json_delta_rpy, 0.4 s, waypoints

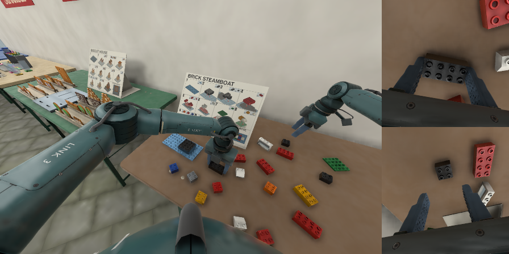R 557 -487 866, 13 21 -97, -84 54 0, 53. L 418 -111 789, 0 0 -100, -59 -81 0, 63. Base. Head 0 40. Camera 114 0 1259, 77 0 -64, 0 -100 0

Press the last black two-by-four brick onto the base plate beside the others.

{"right": {"position": {"x": 0.0, "y": 0.1, "z": 0.0}}, "left": {"position": {"x": 16.5, "y": 21.8, "z": 38.3}, "rotation": {"roll": 0.0, "pitch": 0.0, "yaw": 4.5}, "grip": 0.47}, "base": {"forward": -0.1, "left": 0.0, "turn_left": 0.0}}
